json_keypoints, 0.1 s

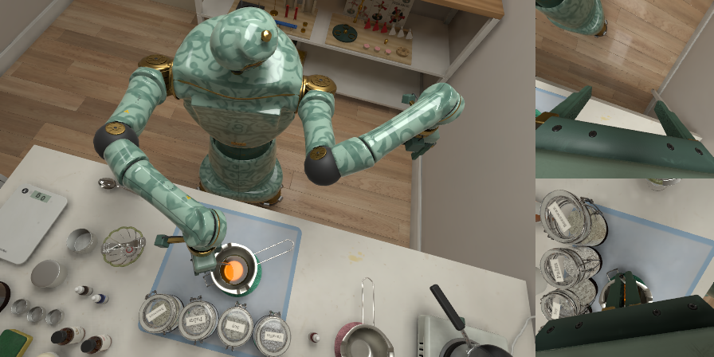R 656 -41 140, 16 -15 -98, -92 -37 -9, 5. L 318 473 240, 0 0 -100, 0 100 0, 110. Base. Camera 781 82 913, -45 4 -89, -8 99 9
{"right": {"points": [636.4, -23.0, 257.4, 666.9, -36.5, 141.4, 644.2, -45.7, 139.1]}, "left": {"points": [318.3, 472.8, 360.0, 318.1, 537.9, 240.1, 318.1, 407.9, 239.9]}, "base": [0.0, 0.0, 0.000]}

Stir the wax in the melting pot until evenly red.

{"right": {"points": [665.1, -25.3, 257.6, 693.6, -39.7, 141.5, 675.1, -47.2, 139.6]}, "left": {"points": [318.1, 473.0, 359.9, 318.1, 538.2, 239.9, 318.1, 408.2, 239.8]}}
